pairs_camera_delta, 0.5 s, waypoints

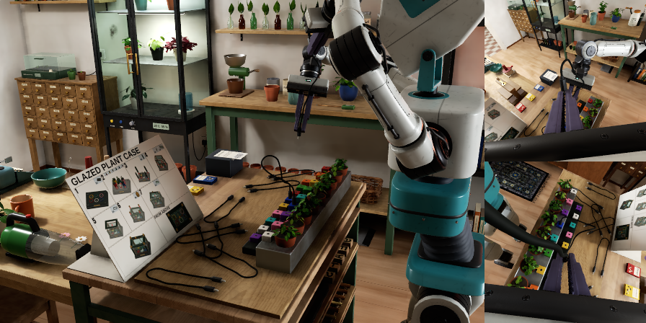R 184 -107 1624, -20 97 -17, -97 -17 18, 12. L 201 -318 1447, -18 34 92, 97 -11 23, 4. Base. Camera 721, -3 -94 -33

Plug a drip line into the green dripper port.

R: position x=+9 y=+28 z=+1 rotation rx=+0.4 ry=+0.7 rz=-1.7 grip=-11 | L: position x=-12 y=+33 z=+6 rotation rx=+0.5 ry=-1.9 rz=-0.8 grip=-4
